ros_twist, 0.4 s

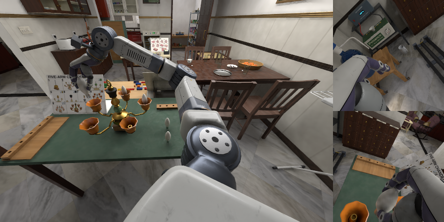R 604 -298 1146, 6 28 -96, 96 24 13, 28, tips 15 26 124, 24 68 125, 6 69 125, -10 42 56, -22 41 51. L 449 552 1076, 8 4 -100, -86 -50 -9, 96, tips 15 10 124, 24 -101 126, 6 -104 125, -10 -40 66, -22 -39 59. Base. Head -63 40. Camera 89 -75 1369, 35 -68 -64, -89 -46 0

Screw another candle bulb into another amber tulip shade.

right_twist: {linear: {x: 0.025, y: 0.091, z: -0.245}, angular: {x: -0.02, y: 0.01, z: -0.07}}
right_gripper: {position: 0.013}
right_thumb: {thumb_x: 0.000, thumb_y: 0.000, thumb_z: 0.000}
right_index: {index_x: 0.000, index_y: 0.000, index_z: 0.000}
right_middle: {middle_x: 0.000, middle_y: 0.000, middle_z: 0.000}
right_ring: {ring_x: 0.000, ring_y: 0.000, ring_z: 0.000}
right_little: {little_x: 0.000, little_y: 0.000, little_z: 0.000}
left_twist: {linear: {x: 0.000, y: 0.000, z: 0.000}, angular: {x: 0.00, y: 0.00, z: 0.00}}
left_gripper: {position: 0.096}
left_thumb: {thumb_x: 0.000, thumb_y: 0.000, thumb_z: 0.000}
left_index: {index_x: 0.000, index_y: 0.000, index_z: 0.000}
left_middle: {middle_x: 0.000, middle_y: 0.000, middle_z: 0.000}
left_ring: {ring_x: 0.000, ring_y: 0.000, ring_z: 0.000}
left_little: {little_x: 0.000, little_y: 0.000, little_z: 0.000}
cmd_vel: {linear: {x: 0.000, y: 0.000}, angular: {z: 0.000}}
head: {pan: 0.00, tilt: 0.00}
